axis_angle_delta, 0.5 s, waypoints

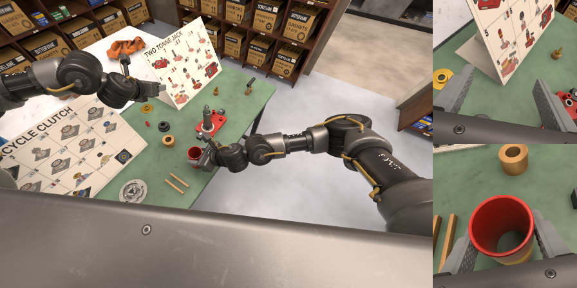R 406 128 71, 27 74 -61, 94 -34 0, 58. L 603 304 239, 81 -4 -59, -5 -100 0, 71. Base. Camera 117 7 670, 51 5 -86, 11 -99 0

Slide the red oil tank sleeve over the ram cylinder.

right position: 3.7 1.4 9.4; rotation: -0.01 0.05 -1.00 3.0; gripper: 4.8
left position: 0.0 0.0 0.1
base: 0.0 0.0 0.0
